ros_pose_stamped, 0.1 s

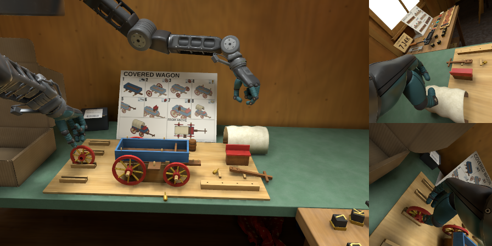R 161 -40 926, 26 5 -96, -15 99 1, 28, tips 15 26 124, 24 69 125, 7 68 126, -10 40 66. L 694 217 1013, 0 -2 -100, -75 66 -1, 11, tips 17 -29 106, 18 -65 107, 6 -43 74, -10 -40 66. Base. Camera 629 -751 1308, -15 92 -37, 98 17 3
right_pose: {position: {x: 0.1612, y: -0.0399, z: 0.9257}, orientation: {x: -0.075, y: 0.988, z: 0.016, w: 0.133}}
right_gripper: {position: 0.0279}
right_thumb: {thumb_x: 0.0153, thumb_y: 0.0255, thumb_z: 0.1241}
right_index: {index_x: 0.0239, index_y: 0.0687, index_z: 0.1252}
right_middle: {middle_x: 0.0066, middle_y: 0.0681, middle_z: 0.1255}
right_ring: {ring_x: -0.0100, ring_y: 0.0400, ring_z: 0.0660}
left_pose: {position: {x: 0.6942, y: 0.2170, z: 1.0133}, orientation: {x: 0.412, y: -0.911, z: 0.007, w: 0.003}}
left_gripper: {position: 0.0106}
left_thumb: {thumb_x: 0.0175, thumb_y: -0.0288, thumb_z: 0.1064}
left_index: {index_x: 0.0179, index_y: -0.0654, index_z: 0.1074}
left_middle: {middle_x: 0.0063, middle_y: -0.0434, middle_z: 0.0738}
left_ring: {ring_x: -0.0102, ring_y: -0.0404, ring_z: 0.0659}
base: {forward: 0.0000, left: 0.0000, turn_left: 0.000}

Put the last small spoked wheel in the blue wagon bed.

right_pose: {position: {x: 0.1638, y: -0.0384, z: 0.9103}, orientation: {x: -0.081, y: 0.987, z: 0.009, w: 0.138}}
right_gripper: {position: 0.0280}
right_thumb: {thumb_x: 0.0154, thumb_y: 0.0253, thumb_z: 0.1241}
right_index: {index_x: 0.0238, index_y: 0.0693, index_z: 0.1252}
right_middle: {middle_x: 0.0066, middle_y: 0.0679, middle_z: 0.1254}
right_ring: {ring_x: -0.0100, ring_y: 0.0401, ring_z: 0.0653}
left_pose: {position: {x: 0.6942, y: 0.2172, z: 1.0133}, orientation: {x: 0.412, y: -0.911, z: 0.007, w: 0.003}}
left_gripper: {position: 0.0103}
left_thumb: {thumb_x: 0.0175, thumb_y: -0.0291, thumb_z: 0.1064}
left_index: {index_x: 0.0178, index_y: -0.0655, index_z: 0.1075}
left_middle: {middle_x: 0.0063, middle_y: -0.0434, middle_z: 0.0739}
left_ring: {ring_x: -0.0102, ring_y: -0.0404, ring_z: 0.0660}
base: {forward: 0.0000, left: 0.0001, turn_left: 0.000}
